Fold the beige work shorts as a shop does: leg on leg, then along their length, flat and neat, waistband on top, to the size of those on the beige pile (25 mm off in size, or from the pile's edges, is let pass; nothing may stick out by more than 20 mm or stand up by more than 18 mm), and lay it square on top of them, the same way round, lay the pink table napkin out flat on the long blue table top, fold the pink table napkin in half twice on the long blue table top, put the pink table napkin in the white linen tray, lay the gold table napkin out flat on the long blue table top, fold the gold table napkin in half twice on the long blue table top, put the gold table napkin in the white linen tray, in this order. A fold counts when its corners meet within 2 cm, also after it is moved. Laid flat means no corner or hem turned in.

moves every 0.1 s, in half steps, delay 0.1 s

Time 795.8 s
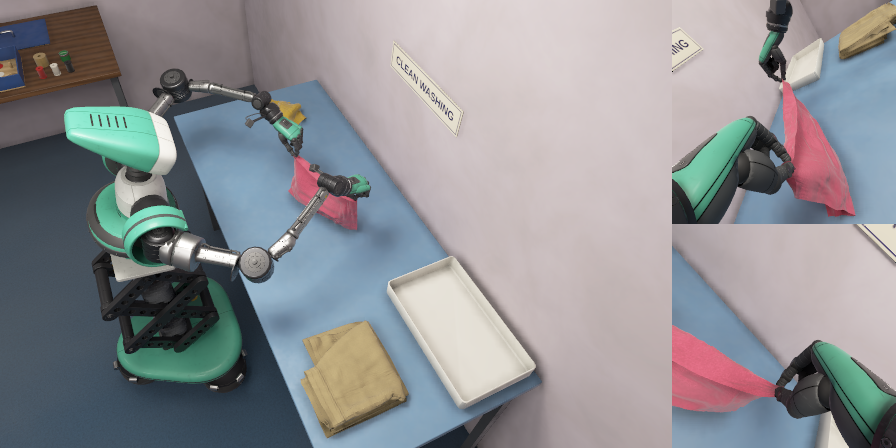C551 R523823547514598513573481566000t515542622i517553623m507545563r490543556l478542551e447805463 L467823601519598490419522554000t515458623i516444624m506455563r490457556l478458551e359783644

R510458527503508492500 L527458546501496492500
R508460532501508492500 L527462548501498492500
R506460532502508494500 L525462548499498492500
R504464534502508494500 L523464551499496492500
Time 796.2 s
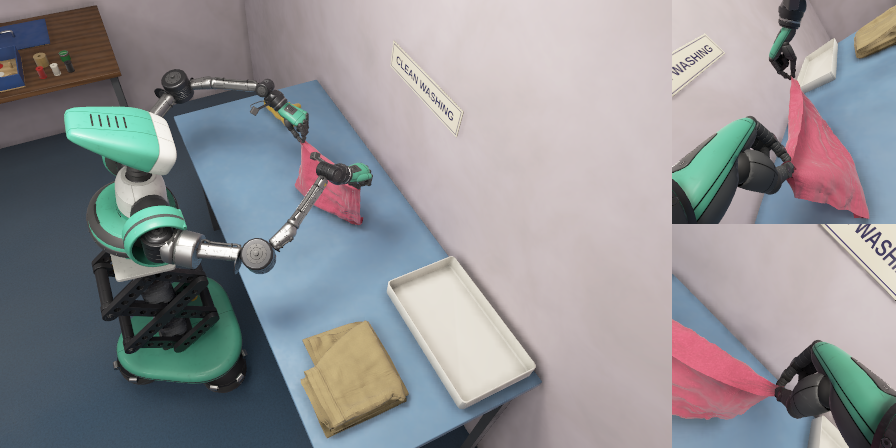C551 R525814553519597514575476562000t515542622i517553623m507545563r490543556l478542551e448802469 L473814610525596490419526553000t515458623i516444624m506455563r490457556l478458551e361783643

R504464534501508492500 L523462551499496492500
R502464534501508492500 L523464551500496494500
R502462534504508494500 L523462551499496492500e519490489
R502460532503508492500 L525462550499496492500
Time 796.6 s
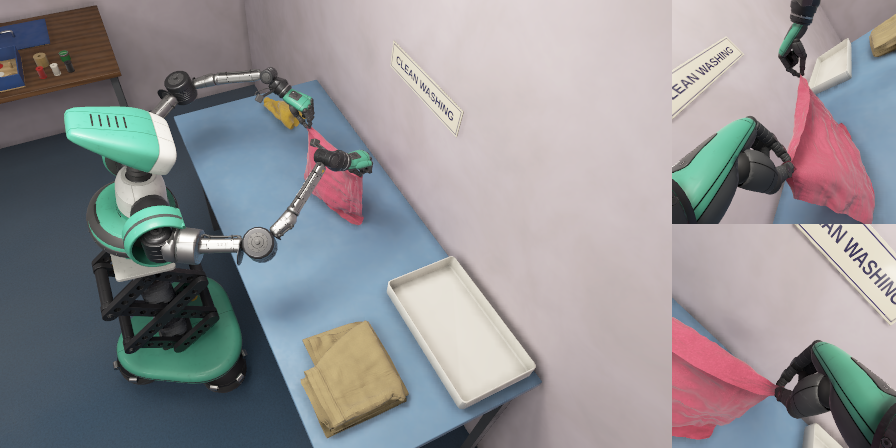C551 R526806560525596513577472557000t515542622i517553623m507545563r490543556l478542551e449798476 L478806621530595490419531550000t515458623i516444624m506455563r490457556l478458551e364784641

R500458530501510492500 L525460548499494492500
R498456524501510492500 L527458540499494492500
R495452518501510492500 L528452536501494490500
R495450510502510494500e495468516 L530450532501496492500
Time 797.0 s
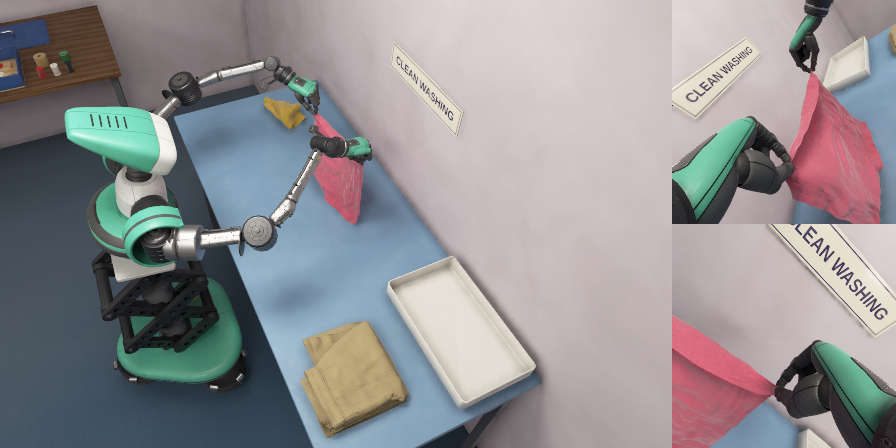C551 R527798566530594513579467551000t515542622i517553623m507545563r490543556l478542551e448794483 L484798631536593491420536547000t515458623i516444624m506455563r490457556l478458551e369782638

R493448508502510496500 L530448528502496494500
R494450504500510496500 L527450522502496494500
R494456504500510496500 L521456519502496494500
R496466502500508496500 L515466513502496494500
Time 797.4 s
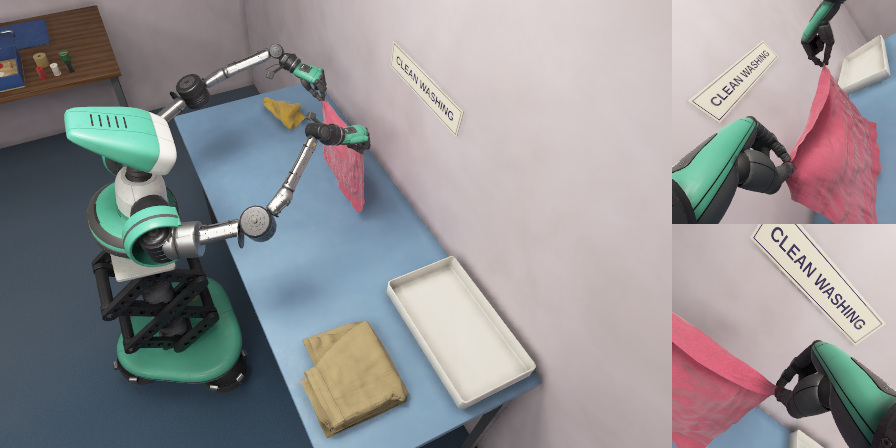C551 R526788568534593512581464546000t515542622i517553624m507545563r490543556l478542551e447787487 L490788636540591492420539546000t515458623i516444624m506455563r490457556l478458551e378779629

R496474502500506498500 L508474507502496496500
R498486500
hold
L500498500
